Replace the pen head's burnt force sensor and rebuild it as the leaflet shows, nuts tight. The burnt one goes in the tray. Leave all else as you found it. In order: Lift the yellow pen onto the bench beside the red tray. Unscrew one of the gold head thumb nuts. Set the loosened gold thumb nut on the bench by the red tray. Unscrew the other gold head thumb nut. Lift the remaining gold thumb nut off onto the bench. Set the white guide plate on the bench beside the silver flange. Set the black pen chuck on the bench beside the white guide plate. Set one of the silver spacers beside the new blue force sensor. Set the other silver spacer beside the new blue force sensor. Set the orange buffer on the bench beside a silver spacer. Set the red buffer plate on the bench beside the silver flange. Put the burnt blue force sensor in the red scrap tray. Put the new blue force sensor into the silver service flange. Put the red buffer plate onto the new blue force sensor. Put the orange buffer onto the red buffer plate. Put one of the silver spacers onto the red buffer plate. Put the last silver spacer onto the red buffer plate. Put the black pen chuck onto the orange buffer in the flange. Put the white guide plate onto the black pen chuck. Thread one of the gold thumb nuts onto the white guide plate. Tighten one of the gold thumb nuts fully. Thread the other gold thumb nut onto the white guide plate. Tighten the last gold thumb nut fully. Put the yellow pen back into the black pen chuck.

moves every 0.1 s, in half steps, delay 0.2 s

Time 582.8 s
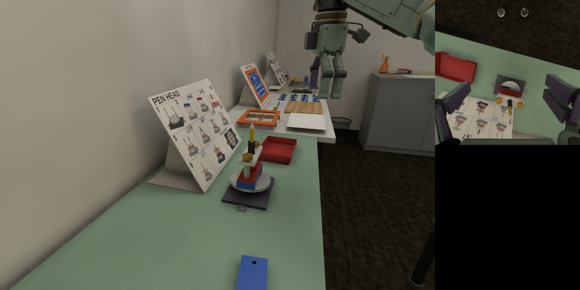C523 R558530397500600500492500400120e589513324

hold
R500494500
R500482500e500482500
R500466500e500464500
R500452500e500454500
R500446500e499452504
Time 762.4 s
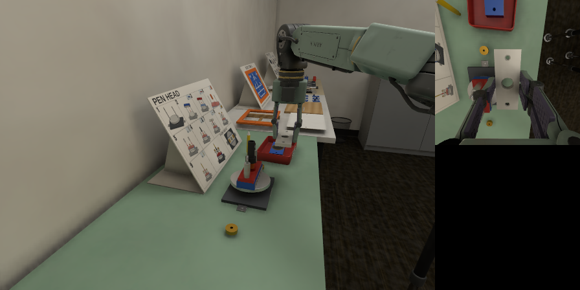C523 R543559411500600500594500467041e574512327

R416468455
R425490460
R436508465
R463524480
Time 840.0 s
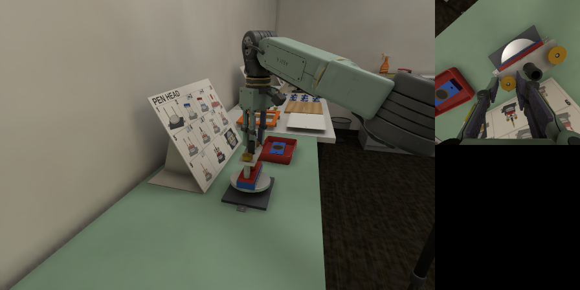C523 R523564409500600500421500439032e566526333

R499472502
R500448503500498500500
R502434507500492500500
R501444523500472500500
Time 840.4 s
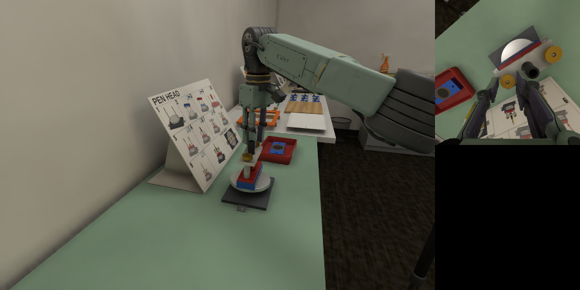C523 R522560409499600500421500439032e566523334

R500468540498448499500e496462539
R499494562500426500500e491466548
R502512574500408500500e488474553
R502522578500402500500e487480558
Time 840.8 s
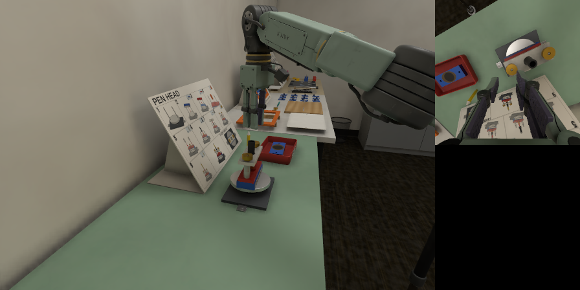C523 R522550415500600500441500419032e565515342

R502524578502402501500
R502524581502400501500
R502524581502398501500
R502524578502400501500
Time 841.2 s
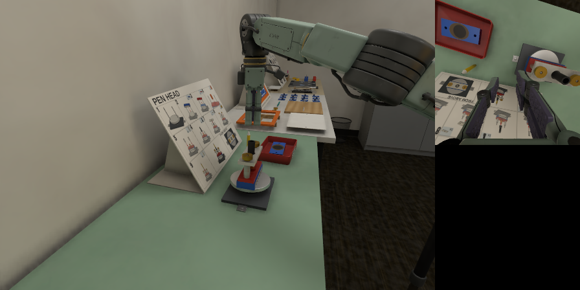C523 R523555432500600499509499400032e562511355

R500524577502402501500e485516564
R501524576502404501500e485520564
R502528568502414501500
R501524548502438501500
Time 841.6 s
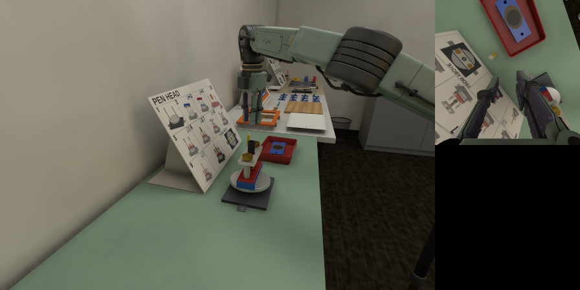C523 R523560449500600500574500433032e560513370

R501522528502464501500
R500514510
R500504503500496500500
hold
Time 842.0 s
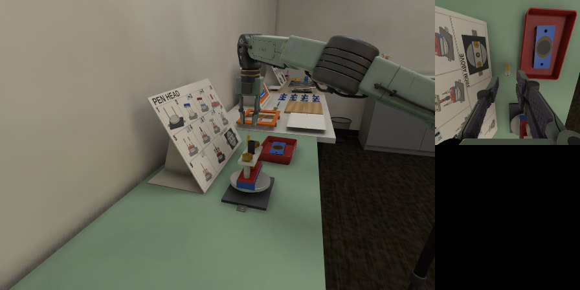C523 R523565458500600500594500467032e559514376

hold
R500518500
R500536500
R501558498
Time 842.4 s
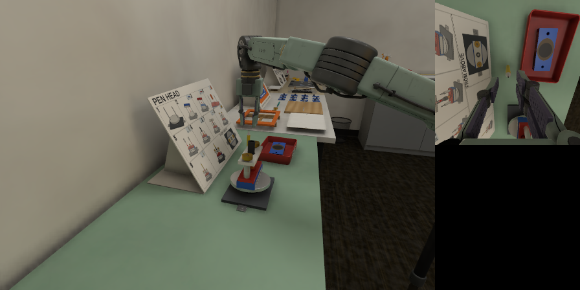C523 R523566459500600500595500468032e559514376

R501570498
R501560498
R500536500
R500516500
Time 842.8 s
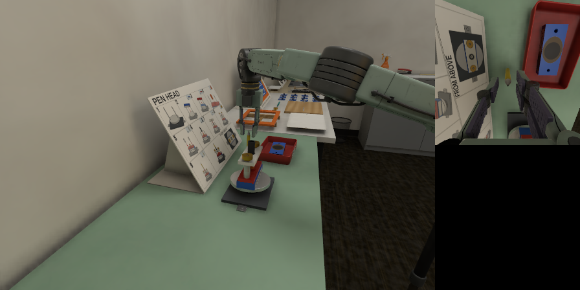C523 R523578458500600500595500467032e557520375

hold
hold
R498498499500500500468
hold
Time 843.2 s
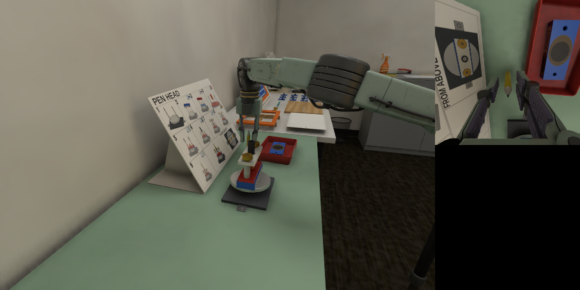C523 R523582458500600500595500467032e557521374

R500500500
hold
hold
hold
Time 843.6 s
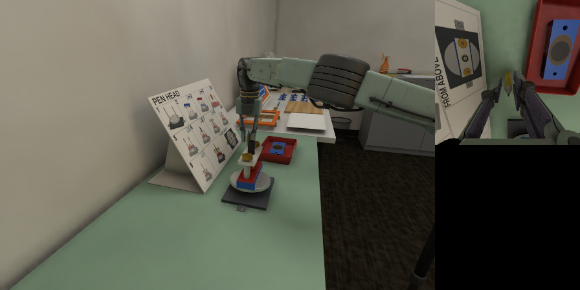C523 R523581458500600500595500467018e557521374

hold
hold
hold
hold
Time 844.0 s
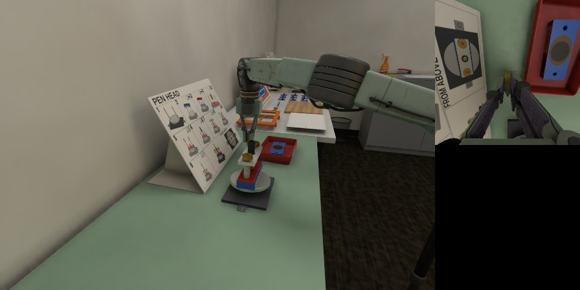C523 R523582458500600500595500467009e557521374

R500484497
R499466492
R497444473503500500500
R496430452504500498500
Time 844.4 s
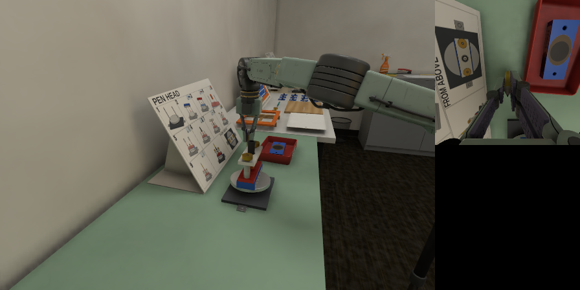C523 R523579458500600500595500467009e557519374

R492428430506500499500
R492440417505500496500
R491444411505500496500
R491446411505500496500
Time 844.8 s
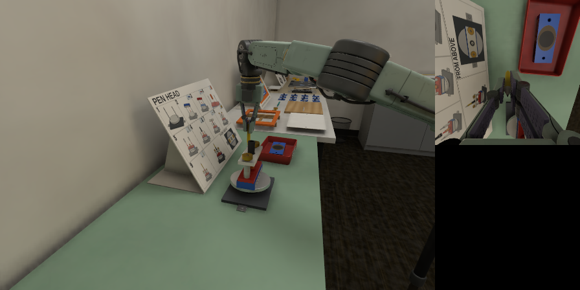C523 R522565446500600503595501467009e561513360

R492446410505500496500
R492446410505500496500
R491446408505500496500
R491448411505500496500
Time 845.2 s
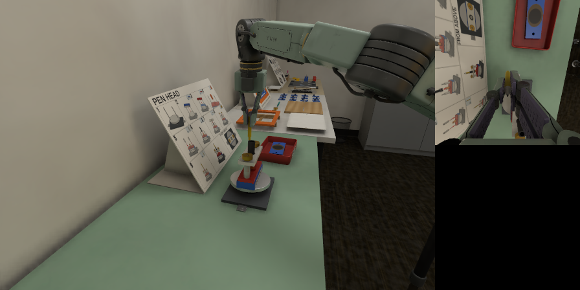C523 R521555429502600508595501467009e565510348

R491448411505500496500
R490450410507500498500
R492468424
R492492440504500498500
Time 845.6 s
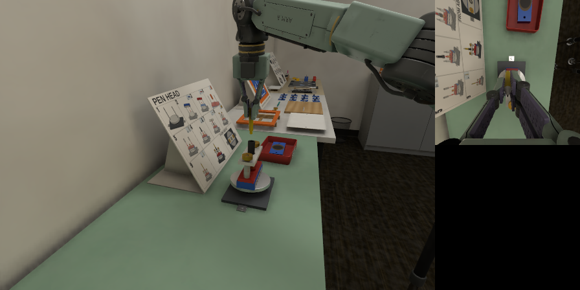C523 R518541407504599513595501467009e573508332

R496514465
R498526483e506508485
R499520494
hold
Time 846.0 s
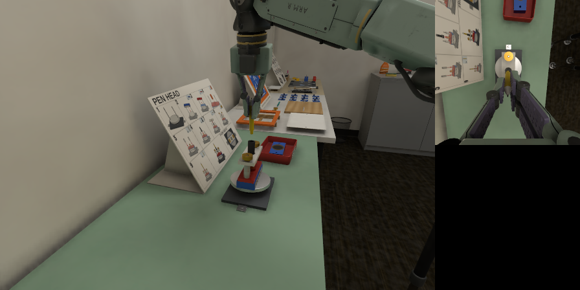C523 R517541396505599516595500467009e576510326

hold
hold
R502508501
R500516503
R502516504
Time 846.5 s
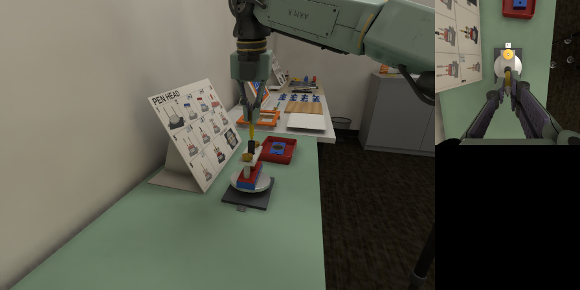C523 R517542395505599516595500467009e576510326

R502512507
R502510504
R500512503
R499512502497500500500
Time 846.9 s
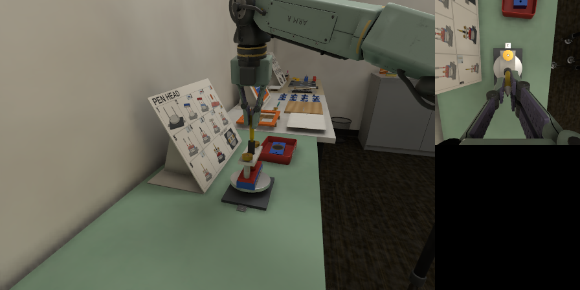C523 R518546396505599516595500467009e576512325

R500510500496500502500
R502504501496500502500
hold
R500500500
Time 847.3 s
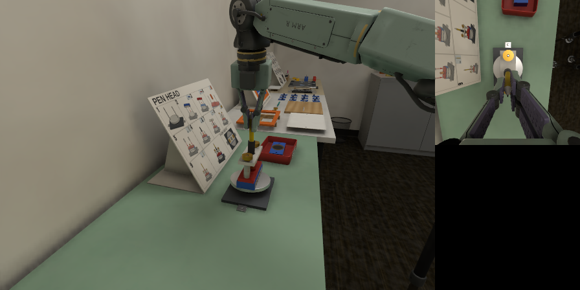C523 R518548396504599514595500467009e576512326

hold
hold
R500506503490500503500
R501510506482500507500
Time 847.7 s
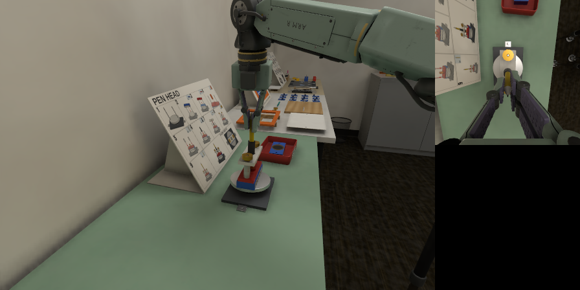C523 R518548396504599513595500467009e576512326

R503514510482500507500
R502516507486500505500
R500520503493500502500
R502520501
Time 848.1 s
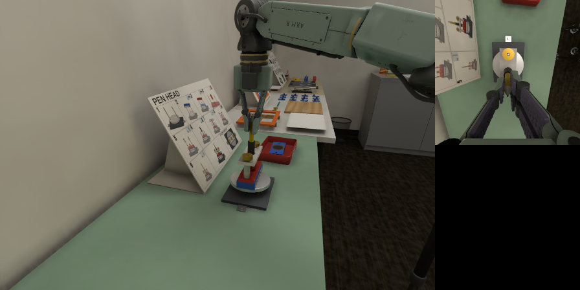C523 R518551398500600501595500468009e575509329

R500518500
R500514500
hold
hold
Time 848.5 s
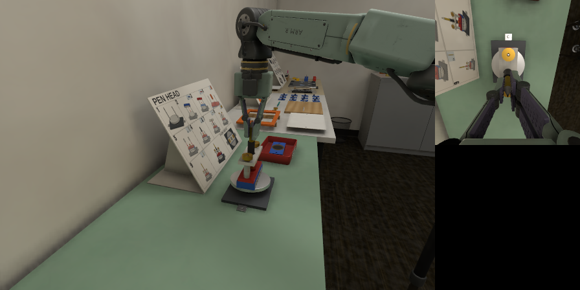C523 R518555398500600500595501467009e575510329

hold
R500502500498500499523
hold
R500500500500500500500
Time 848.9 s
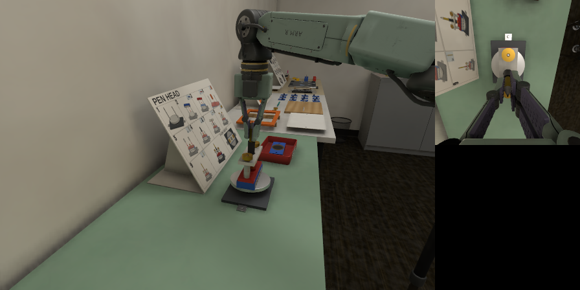C523 R518555398500600500595501467009e575510329

hold
hold
hold
R500492500
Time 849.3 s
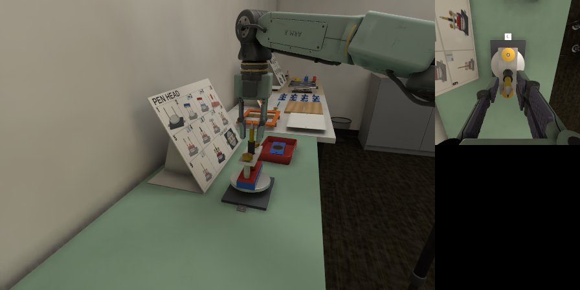C523 R518555398500600500595500467032e574510329

R500476500
R502450501
R503422502
R513402510500500500540
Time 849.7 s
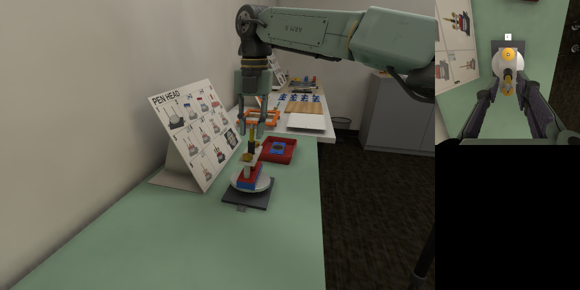C523 R518550398500600500595500467032e575508330

R529404521500500500540
R548420533500500500540e503476522
R567442544500500500540e500486517
R567468544500500500540
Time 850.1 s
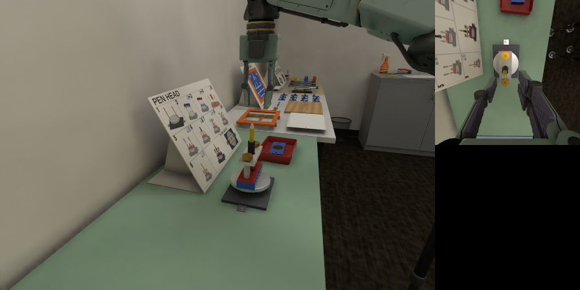C523 R523532401500600500595501468043e577501334

R548488533498500499535
R529498521
hold
hold
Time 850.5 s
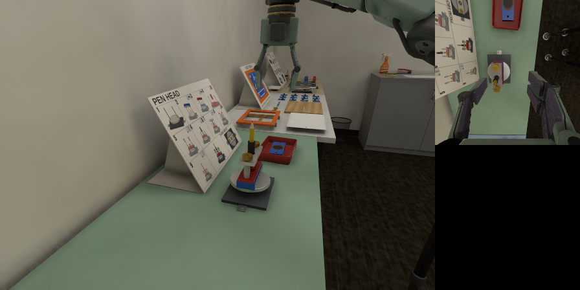C523 R535526410500600500595500467082e577498337

hold
R500500500
hold
hold
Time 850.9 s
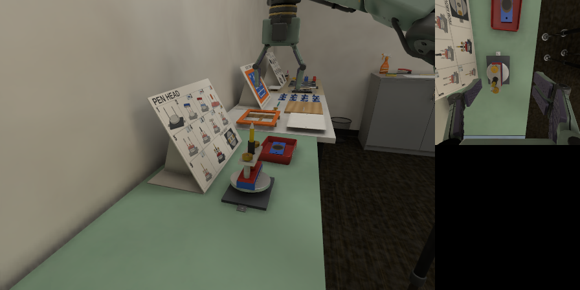C523 R535526410500600500595500467090e577498337

hold
hold
hold
hold
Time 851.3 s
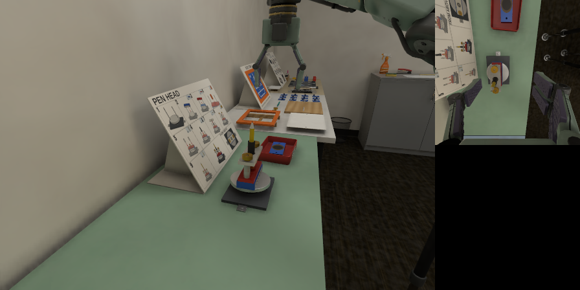C523 R535526410500600500595500467090e577498337

hold
hold
hold
hold
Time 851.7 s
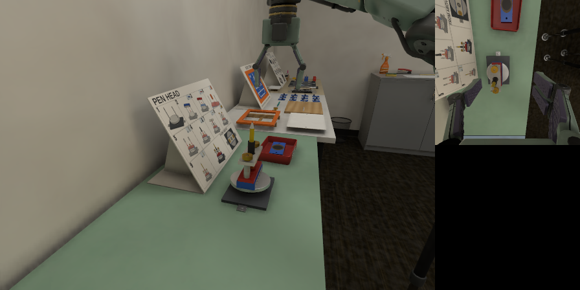C523 R535526410500600500595500467090e577498337

done
